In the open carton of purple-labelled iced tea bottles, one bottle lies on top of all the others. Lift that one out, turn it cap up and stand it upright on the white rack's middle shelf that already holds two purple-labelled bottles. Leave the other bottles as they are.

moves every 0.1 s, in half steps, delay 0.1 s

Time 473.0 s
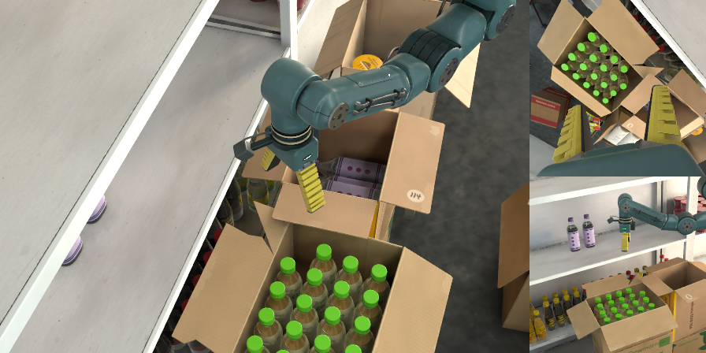C551 R502725433499600496438503579092e561692474

hold
B500495500
B500483500
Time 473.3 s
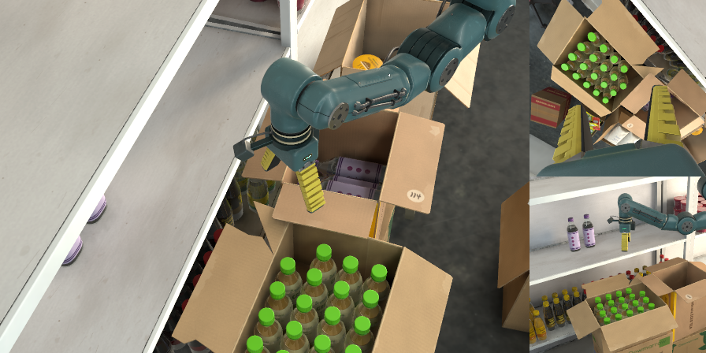C551 R502725433499600496438503579092e561692475

B501467500
B502454500
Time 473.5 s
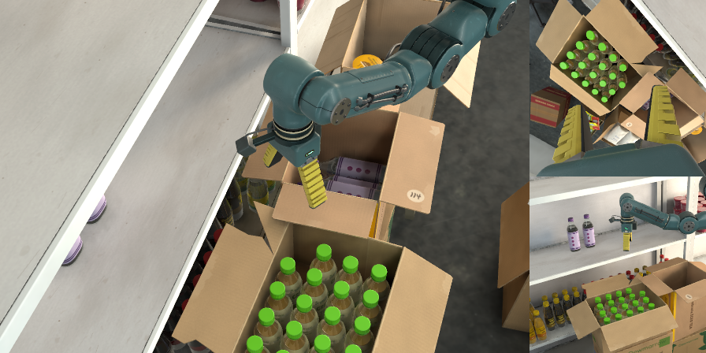C551 R504725439499600496438503579092e563692480

B502446500
B501446500
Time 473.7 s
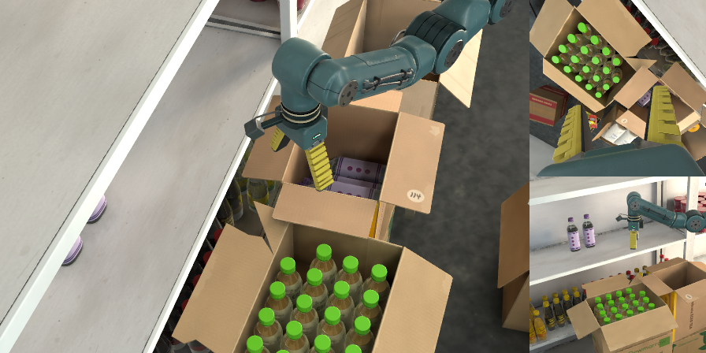C551 R508725450500600496438503579092e567692491

B501453500
B501465500
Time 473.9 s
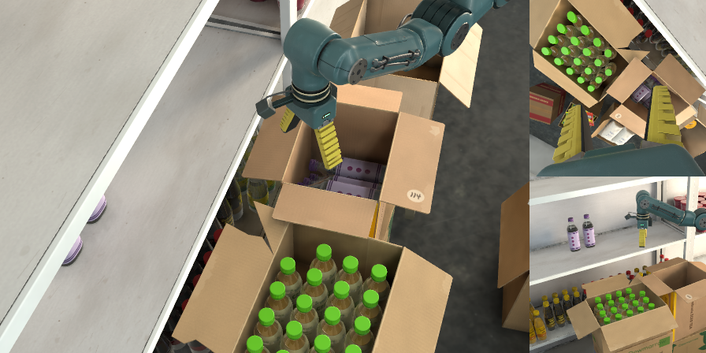C551 R512725460500600496438503579092e571692501

B501481500
hold
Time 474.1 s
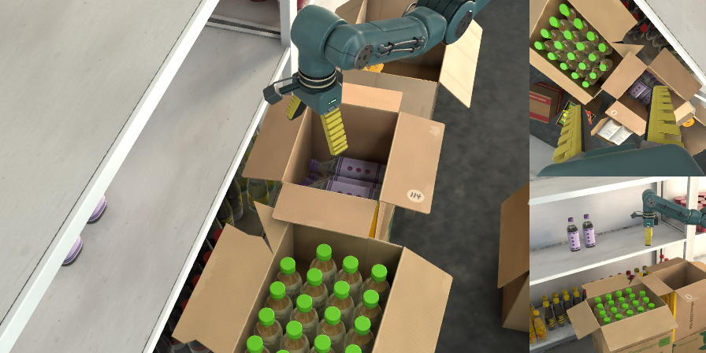C551 R514726465500600496438503579092e573692506

hold
hold
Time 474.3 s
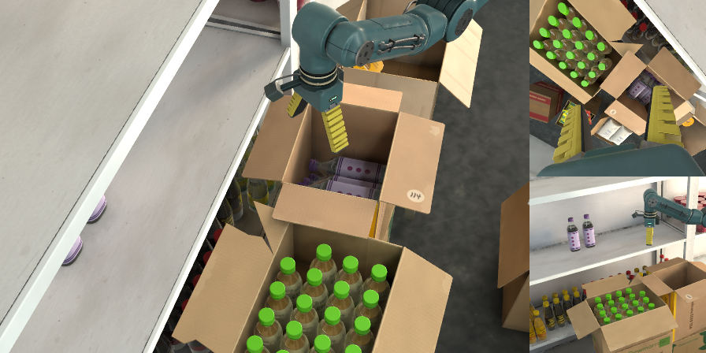C551 R513725464499600496438503579092e573692506

hold
hold
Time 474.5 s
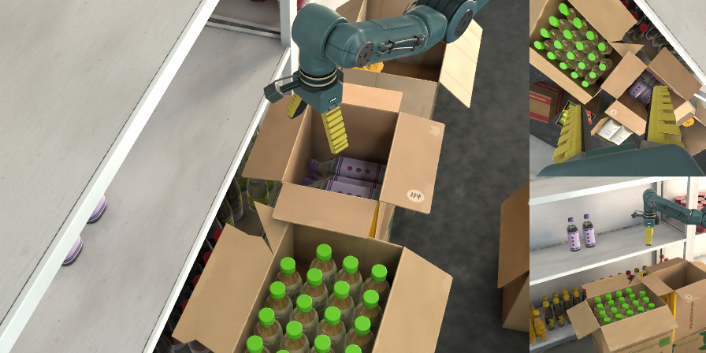C551 R513725464499600496438503579092e572692505

R500502503500502500500
R508516515500508500500
R515534531500516500500
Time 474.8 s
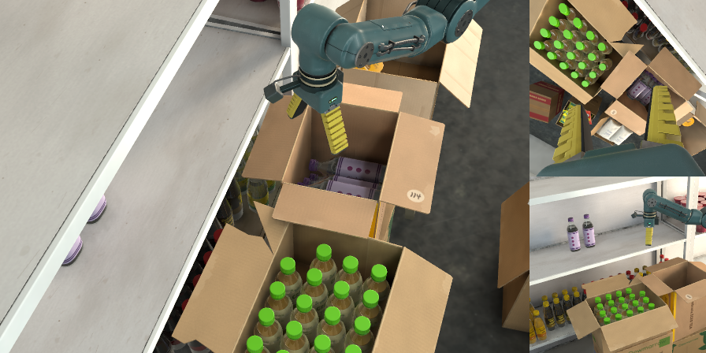C551 R513726464499600496439503579092e573693506

R524554549501524498500
R528566560501530498500
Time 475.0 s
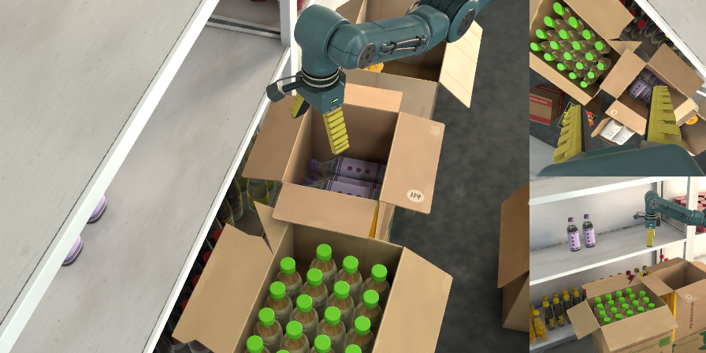C551 R515730468499600496445503583092e577696511

R532574567501534498500
R534578568501536498500
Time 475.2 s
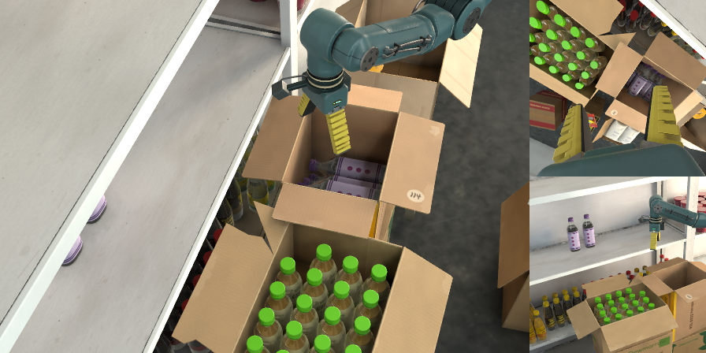C551 R519738475500600497455503589092e582698516

R533580570503536500500
R533582570504536498500
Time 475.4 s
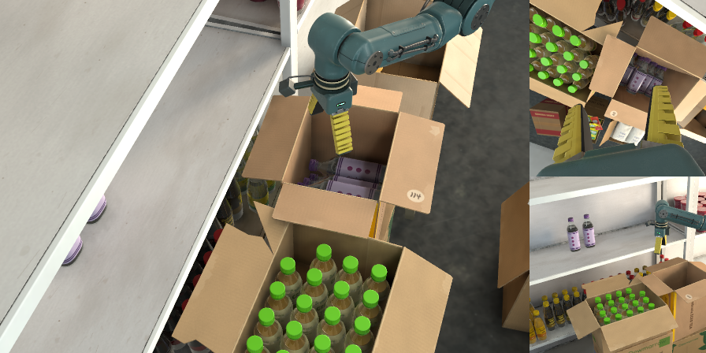C551 R522746482500600497467503595092e588701522

R532582567503536500500
R531584566501536498500
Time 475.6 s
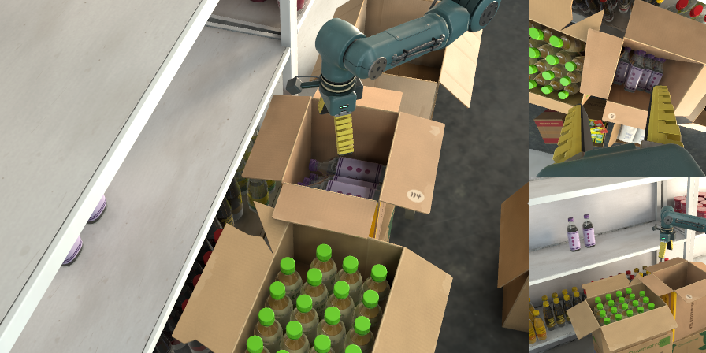C551 R526755490500600498480502598092e593702526

R531586563501536498500
R528588560503536500500
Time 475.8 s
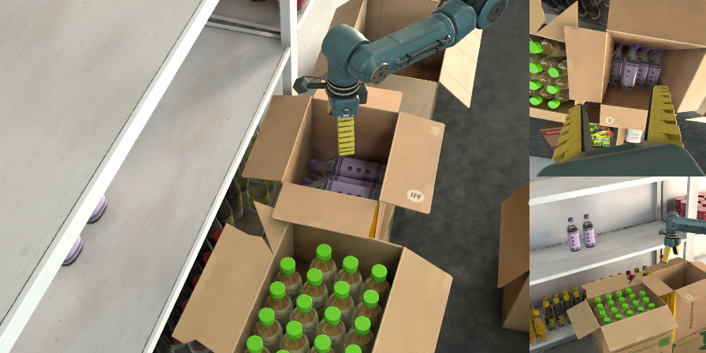C551 R529764497501600499494501600092e598704529

R524592552502536501500
R520596541502534501500
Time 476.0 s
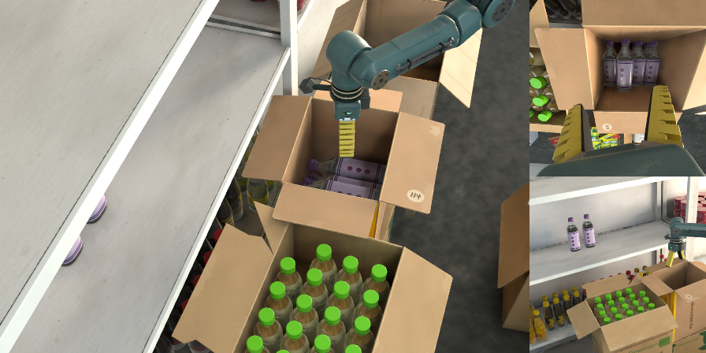C551 R532773503501600499507500600092e601705531

R512602523502526501500
R502606507502518501500
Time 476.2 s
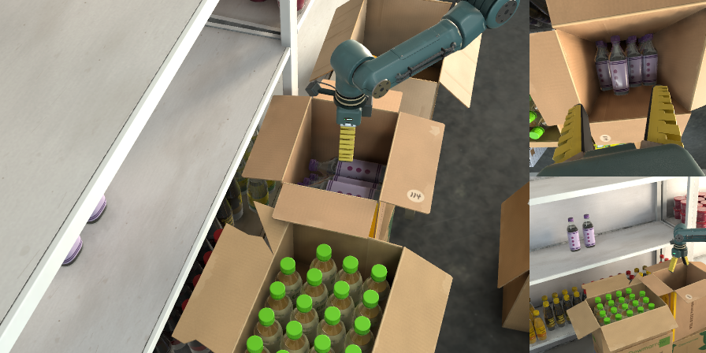C551 R534784507501600500519500598092e602708531

R498608499500512500500
R500608497499508502500
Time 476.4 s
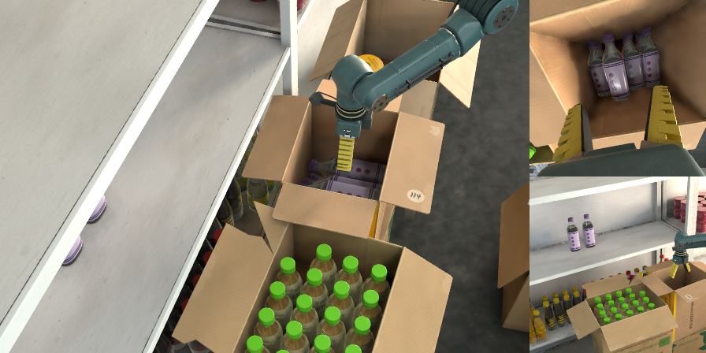C551 R534793507501600500524500597092e600710530

R501598498
R500582500
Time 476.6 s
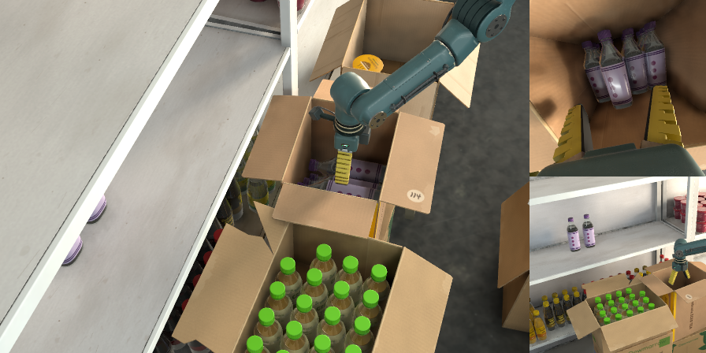C551 R534807507501600500528500596092e596715527

R498558499
R498538499
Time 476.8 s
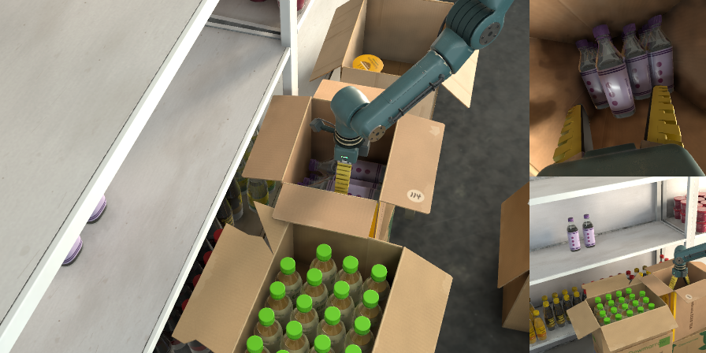C551 R534815507500600500528500596092e593717526

R500520500
R500506500
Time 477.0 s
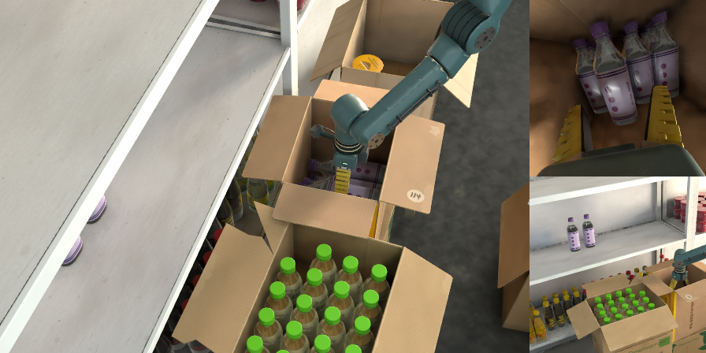C551 R534819507500600500527500596092e592718525

R500500500500502500500
hold
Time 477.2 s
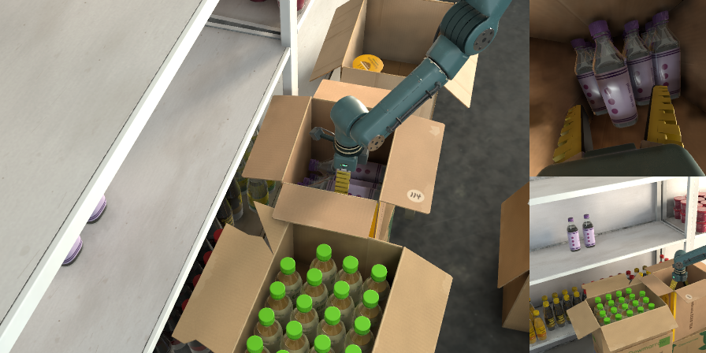C551 R534819507500600500527500596092e592718525

hold
R498516499
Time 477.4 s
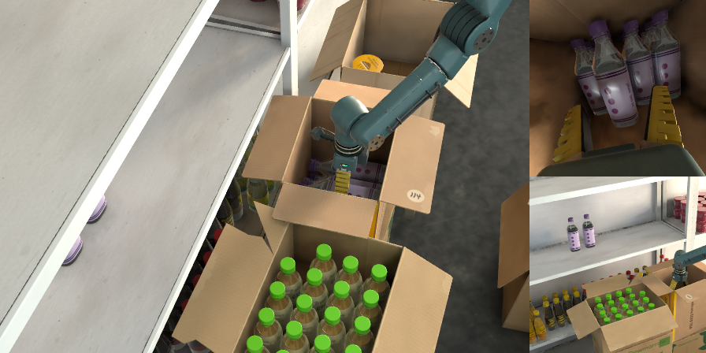C551 R534819507500600500528500596092e592718525

R498534499
R498548499
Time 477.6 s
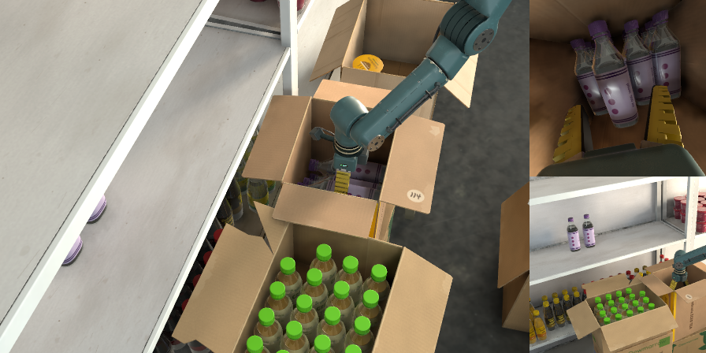C551 R534822507500600500528500596092e590719524

R498554499
R498550499
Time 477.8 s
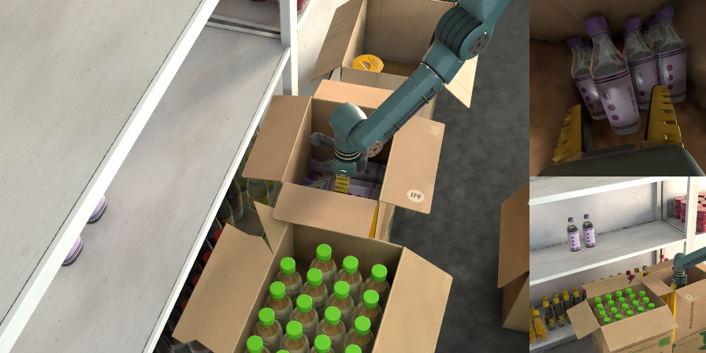C551 R534827507500600500528500596092e587721522

R498540499
R502532501
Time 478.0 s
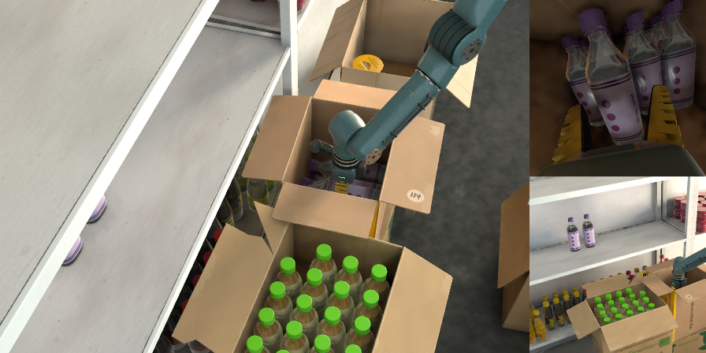C551 R533831507500600500528500596092e586722521

R500524500
R500514500
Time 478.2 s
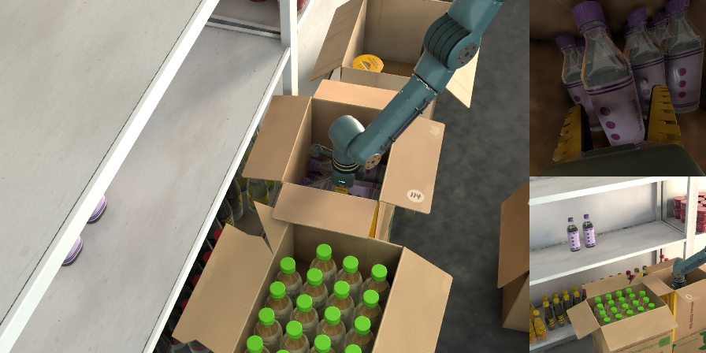C551 R533835507500600500528500596092e582723519

hold
hold
